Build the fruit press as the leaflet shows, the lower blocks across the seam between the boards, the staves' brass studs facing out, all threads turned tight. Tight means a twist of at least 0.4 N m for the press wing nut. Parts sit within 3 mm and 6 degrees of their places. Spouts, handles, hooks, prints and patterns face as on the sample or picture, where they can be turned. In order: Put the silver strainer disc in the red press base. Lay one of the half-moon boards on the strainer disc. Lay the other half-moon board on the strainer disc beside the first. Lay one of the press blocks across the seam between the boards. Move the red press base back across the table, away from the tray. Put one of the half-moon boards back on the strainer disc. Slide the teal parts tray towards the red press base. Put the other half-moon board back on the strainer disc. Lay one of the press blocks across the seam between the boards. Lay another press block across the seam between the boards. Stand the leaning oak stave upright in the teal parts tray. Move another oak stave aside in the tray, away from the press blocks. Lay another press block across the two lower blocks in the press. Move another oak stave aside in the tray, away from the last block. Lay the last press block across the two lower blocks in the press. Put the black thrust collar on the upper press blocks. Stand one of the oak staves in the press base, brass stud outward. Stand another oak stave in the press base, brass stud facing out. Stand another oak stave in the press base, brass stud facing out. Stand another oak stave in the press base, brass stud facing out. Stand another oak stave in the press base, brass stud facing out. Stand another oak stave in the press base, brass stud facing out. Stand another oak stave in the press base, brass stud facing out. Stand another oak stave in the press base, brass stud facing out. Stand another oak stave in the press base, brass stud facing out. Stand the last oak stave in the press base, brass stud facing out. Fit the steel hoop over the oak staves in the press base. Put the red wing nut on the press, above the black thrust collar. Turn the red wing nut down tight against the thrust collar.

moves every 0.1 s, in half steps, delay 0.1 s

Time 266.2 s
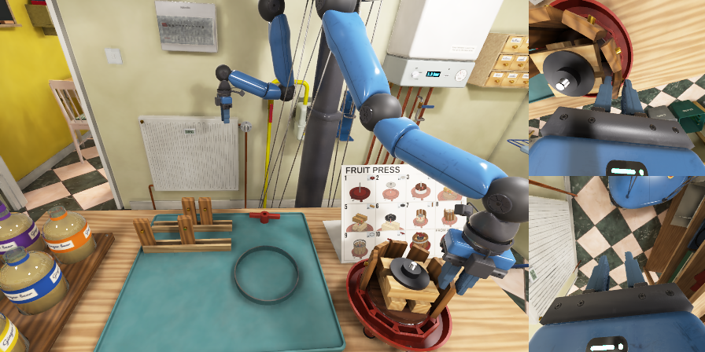C533 R455614555500600500542500409030e531575570 L606618331500600500591500459021e577548404

hold
hold
L500484500
L499468501
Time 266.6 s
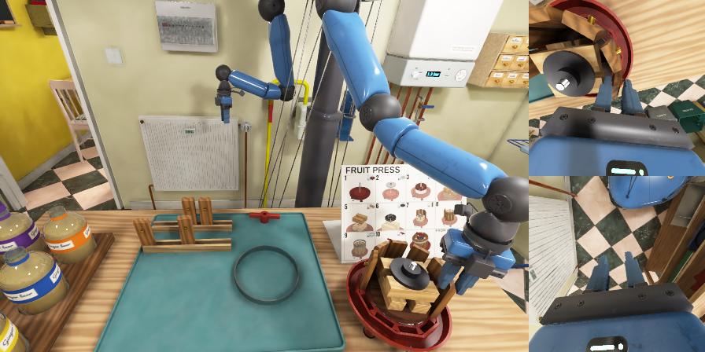C533 R455614555500600500542500409030e531575570 L606618331500600500591500459021e577549404

L490460504
L479460510500504500503
L456464521500508500500
L434468533500510500500
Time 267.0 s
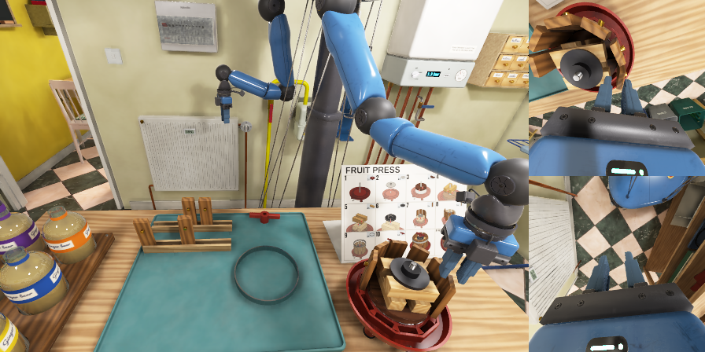C533 R455614555500600500542500409030e531575570 L603610332500600499591499457021e575551407

L415476543500514500500
L401484548501516501500
L393498551501518501500
L391508553501522501500
